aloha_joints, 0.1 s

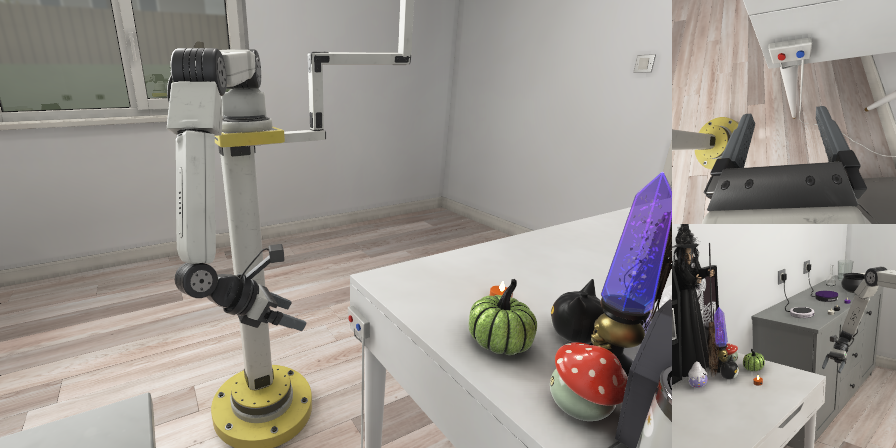R joints 25 87 72 54 66 21, 533 -46 729, 0 82 -58, 100 0 0, 68. Camera 1135 -241 1137, -84 41 -35, 44 90 -1
[0.442, 1.518, 1.256, 0.949, 1.146, 0.363, 0.99]

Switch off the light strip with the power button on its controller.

done
